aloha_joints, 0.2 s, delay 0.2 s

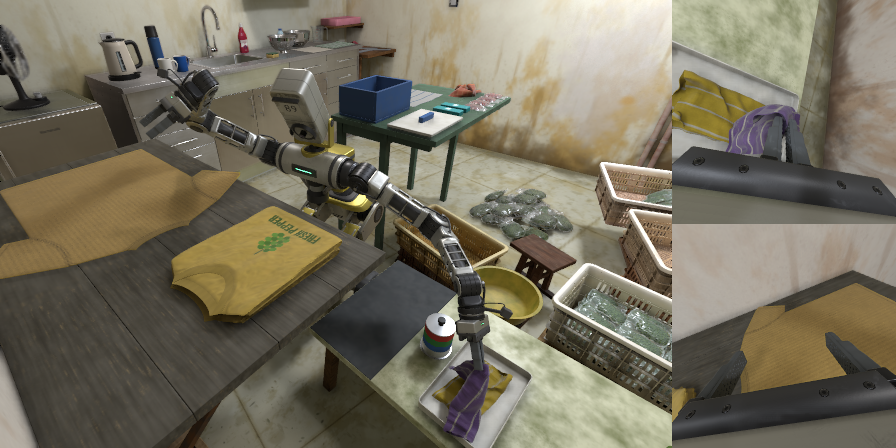R joints 130 33 -77 86 60 -106 -120, 515 -226 680, 81 -35 -46, -39 -92 1, 110. L joints -16 65 33 67 55 -54 -127, 357 766 170, 47 44 -77, 88 -18 44, 7. Torso joints 45. Base. Camera 1018 773 1003, -68 -47 -56, -56 83 -2
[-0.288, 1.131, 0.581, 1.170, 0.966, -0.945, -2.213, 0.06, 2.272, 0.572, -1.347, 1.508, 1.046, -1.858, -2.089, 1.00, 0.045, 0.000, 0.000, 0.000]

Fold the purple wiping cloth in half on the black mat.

[-0.401, 1.080, 0.593, 1.116, 0.920, -0.922, -2.296, 0.05, 2.272, 0.572, -1.347, 1.508, 1.045, -1.858, -2.089, 1.00, 0.045, 0.000, 0.000, 0.000]
